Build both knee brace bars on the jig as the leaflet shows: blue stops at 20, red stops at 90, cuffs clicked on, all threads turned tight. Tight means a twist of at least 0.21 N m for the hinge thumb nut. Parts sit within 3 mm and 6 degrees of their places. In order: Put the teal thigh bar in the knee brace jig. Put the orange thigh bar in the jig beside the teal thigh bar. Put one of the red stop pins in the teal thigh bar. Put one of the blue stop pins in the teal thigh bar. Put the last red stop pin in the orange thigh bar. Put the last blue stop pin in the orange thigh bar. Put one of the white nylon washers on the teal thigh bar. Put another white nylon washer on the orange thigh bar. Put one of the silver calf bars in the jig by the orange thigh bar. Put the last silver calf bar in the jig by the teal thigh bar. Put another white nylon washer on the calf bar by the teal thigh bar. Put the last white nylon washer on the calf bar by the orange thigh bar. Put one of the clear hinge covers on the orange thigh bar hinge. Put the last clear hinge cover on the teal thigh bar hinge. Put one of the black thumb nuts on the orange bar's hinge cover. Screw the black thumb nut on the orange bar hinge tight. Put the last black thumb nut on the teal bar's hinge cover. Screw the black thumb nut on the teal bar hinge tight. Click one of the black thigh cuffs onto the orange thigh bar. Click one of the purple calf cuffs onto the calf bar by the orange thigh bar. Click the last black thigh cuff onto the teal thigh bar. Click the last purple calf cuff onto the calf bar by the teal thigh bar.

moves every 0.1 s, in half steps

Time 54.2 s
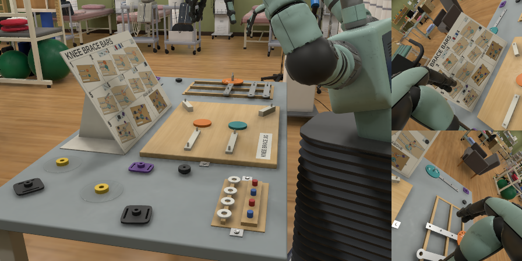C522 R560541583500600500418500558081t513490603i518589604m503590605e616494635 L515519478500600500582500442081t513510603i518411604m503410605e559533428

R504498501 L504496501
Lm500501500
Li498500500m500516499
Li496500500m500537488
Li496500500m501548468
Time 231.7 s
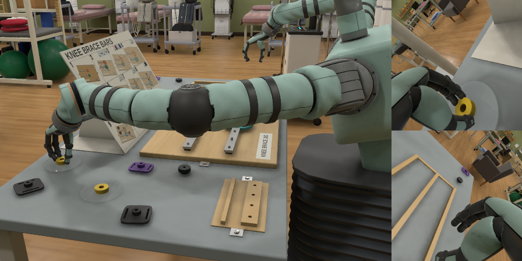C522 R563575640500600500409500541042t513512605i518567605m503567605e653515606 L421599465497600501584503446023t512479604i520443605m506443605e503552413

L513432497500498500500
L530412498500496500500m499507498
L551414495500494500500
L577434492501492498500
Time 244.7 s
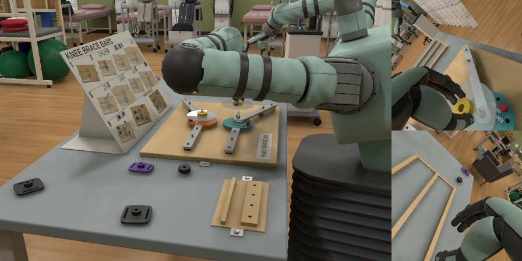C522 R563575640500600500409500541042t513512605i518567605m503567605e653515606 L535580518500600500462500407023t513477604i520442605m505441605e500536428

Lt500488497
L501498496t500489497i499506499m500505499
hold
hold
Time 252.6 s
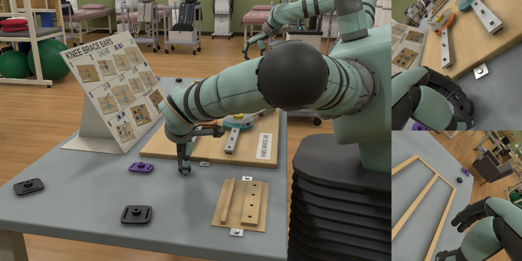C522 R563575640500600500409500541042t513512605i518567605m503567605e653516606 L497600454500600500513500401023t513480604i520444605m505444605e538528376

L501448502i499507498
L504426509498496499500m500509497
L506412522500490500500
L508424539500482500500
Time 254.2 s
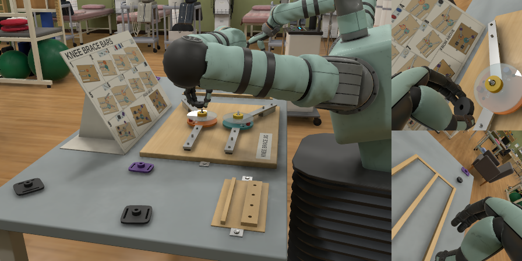C522 R563575640500600500409500541042t513512605i518567605m503567605e653515606 L507580512500600500584500446023t513480604i520444605m506444606e502533425

L517500575499468502500
L514500557499474502500
L511500538500482500500
L506500518502490501500
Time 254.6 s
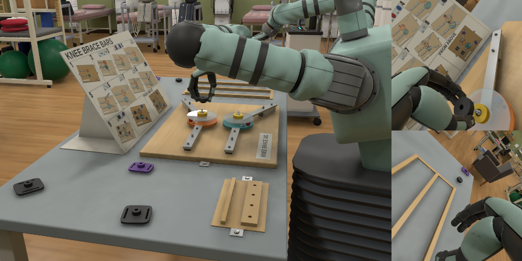C522 R563575640500600500409500541042t513512605i518567605m503567605e653515606 L509580524500600499592500461023t513480604i520444605m506444606e501528445

L501498502
hold
hold
L499514496
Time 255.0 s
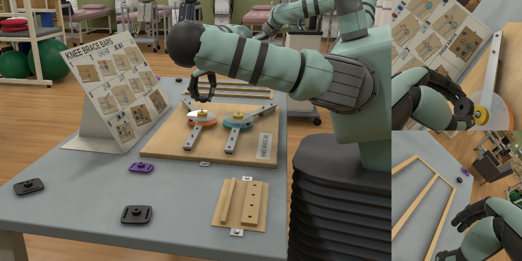C522 R563575640500600500409500541042t513512605i518567605m503567605e653515606 L509580524499600500592500462023t513480604i520444605m506444606e502528447

L497530495501500498500
L497530495
L499522498
L502512499
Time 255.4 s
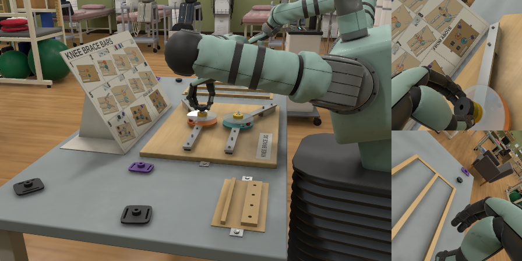C522 R563575640500600500409500541042t513512605i518567605m503567605e653515606 L508587524500600500592500462023t513479604i520444605m506444606e501532446

hold
hold
hold
L501498496500522500500t501488497i499506498m499507497
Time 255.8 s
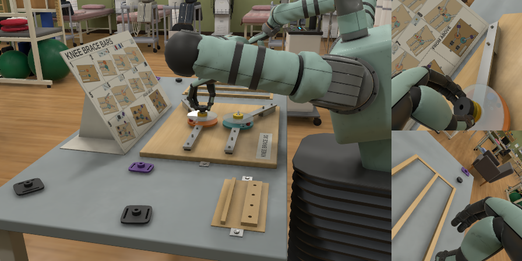C522 R563575640500600500409500541042t513512605i518567605m503567605e653515606 L509587524500600500591500459023t513480604i520444605m506444606e500533447

L501498498500546500500t500496499i500502499m500503499
L501498496500568500500t499499500i500501500m500501500
L501498496501588498500
L501498496501596498500t499495500m500503499
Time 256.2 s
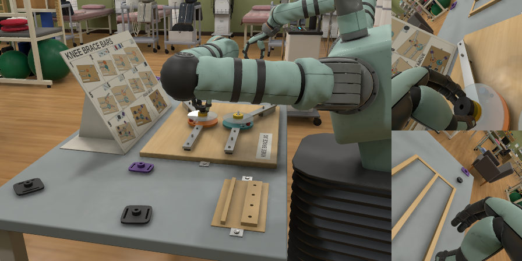C522 R563575640500600500409500541042t513512605i518567605m503567605e653515606 L509587524501600499555498416025t513481605i520443606m506443606e499542435

L501498496502598501500t500490498i499505499m500506498
L501498498502598501500t501487497i499507498m499508497
L501498498501600498500t501490498i499506499m500506498
L501498496501598498500t500492498i499505499m500505498
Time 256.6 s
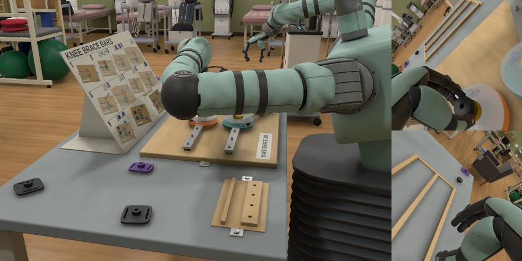C522 R563575640500600500409500541042t513512605i518567605m503567605e653515606 L508587524500600499482499402023t514479605i520442606m505444605e499550429

L501498496502598499500t500494499i499504499
L501498496501598498500m500504499
L501498496500596500500t500496499i500503499m500503499
L501498496502578501500t500499500i500501500m500501500
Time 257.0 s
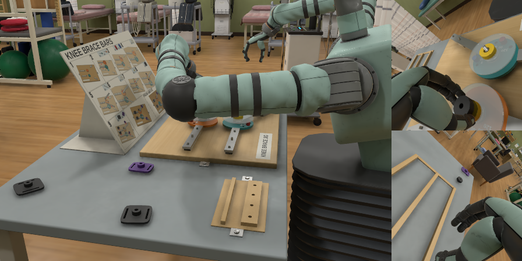C522 R563575640500600500409500541042t513512605i518567605m503567605e653515606 L508587524500600499426500433024t514479605i520442606m505443606e499555439

L501496496500552500500t500501500i501500500m500500499
L501496496500508500500t500501500i500499500m500499500
L501498496500466500500t500502500i500499500m500499500
L501498496499432502500t500503500i499498500m500498500
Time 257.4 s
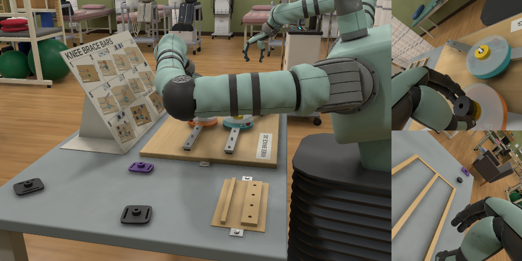C522 R563575640500600500409500541042t513512605i518567605m503567605e653515606 L508587524500600499424500435028t513481605i520440606m505441606e499555441

L501498496499410502500t500504500i500496500m500497500
L501496498500402500500t500503500m500497500
L502496499502402501500i500498500
L502496499502402501500
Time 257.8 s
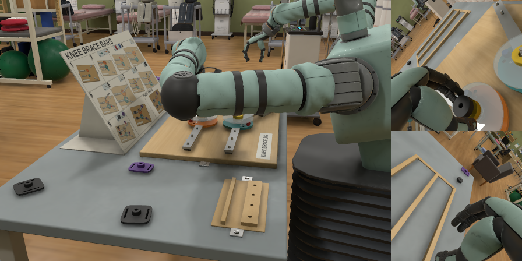C522 R563575640500600500409500541042t513512605i518567605m503567605e653515606 L508588524500600498487498401034t513484605i520437606m505438606e499550430

L502496499502402501500i500501500e500468492
L504496499502402501500t499500500
L502494499504404501500
L502494499504404501500
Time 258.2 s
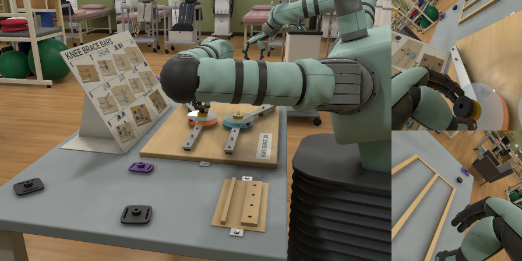C522 R563575640500600500409500541042t513512605i518567605m503567605e653515606 L508588524501600499550499414034t513484605i520438606m505438606e499542432

L502496499502402501500
L502496501499402502500
L502494501499406502500t500497500i500504500m500504500
L502494499499424502500t500495500i500506500m500506500
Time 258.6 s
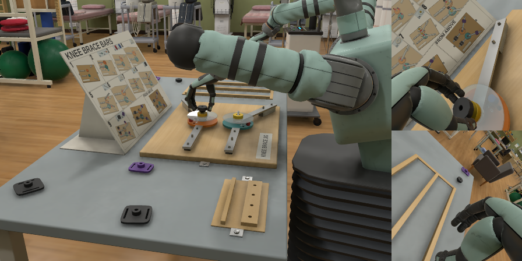C522 R563575640500600500409500541042t513512605i518567605m503567605e653515606 L508588524501600500597499477031t513483605i520439606m505439606e501530449

L503496497499448502500t500495500
L503496497499492502500t500499499i500502499m500501499
L501496496500534500500t501494499i499503499m500503499
L501498496500566500500t502486497i499506498m500506497
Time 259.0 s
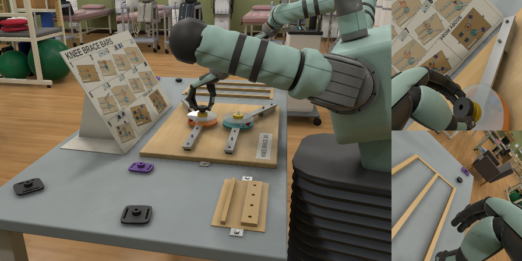C522 R563575640500600500409500541042t513512605i518567605m503567605e653515606 L509587524500600500598499479026t513481604i520443605m505442605e502527451

L501498496500588500500t502479494i499509497m500509496
L501498496501596498500t501478493i499510497m500510496
L501498498502598499500i499511497m499510496
L501496498502598501500t500481494
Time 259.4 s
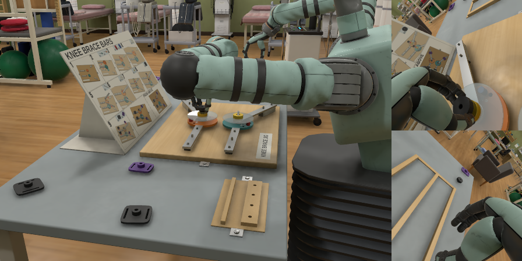C522 R563575640500600500409500541042t513512605i518567605m503567605e653515606 L509588524501600499553499415022t514478604i520443605m505444605e499541434

L501496498502598501500t499482495m500509497
L501496498502598499500t499484495i498509498
L501496498502596499500t499486496i499508498m500507498
L499498498502596499500t499488497i499506499m500506498
